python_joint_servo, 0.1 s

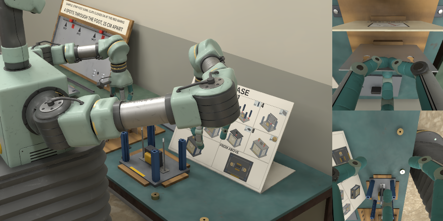R joints 106 47 -97 111 -114 110 52, 457 -226 247, 1 0 -100, -91 41 0, 78, tips 0 -47 147, 41 23 147, -40 23 147. L joints 67 58 -65 96 -142 114 122, 509 381 113, 6 1 -100, -58 81 -3, 0, tips 0 7 145, 5 -2 145, -7 -4 147. Torso joints 378. Base. Camera -308 -1259 909, 48 78 -41, 84 -53 -3
right.servo_j([1.858, 0.821, -1.691, 1.943, -1.983, 1.919, 0.911])
right.gripper.move(0.078)
right.move_thumb(0.000, -0.047, 0.147)
right.move_index(0.041, 0.023, 0.147)
right.move_middle(-0.040, 0.023, 0.147)
left.servo_j([1.163, 1.010, -1.128, 1.674, -2.480, 1.996, 2.137])
left.gripper.move(0.000)
left.move_thumb(0.000, 0.007, 0.145)
left.move_index(0.005, -0.002, 0.145)
left.move_middle(-0.007, -0.004, 0.147)
torso.move(0.378)
base.move(0.000, 0.000, 0.000)

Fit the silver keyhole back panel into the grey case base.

right.servo_j([1.858, 0.822, -1.691, 1.944, -1.983, 1.918, 0.911])
right.move_index(0.041, 0.024, 0.147)
right.move_middle(-0.041, 0.024, 0.147)
left.servo_j([1.283, 1.019, -1.159, 1.696, -2.475, 2.106, 2.075])
left.gripper.move(0.039)
left.move_thumb(0.000, -0.019, 0.125)
left.move_index(-0.026, 0.015, 0.114)
left.move_middle(0.029, 0.017, 0.113)
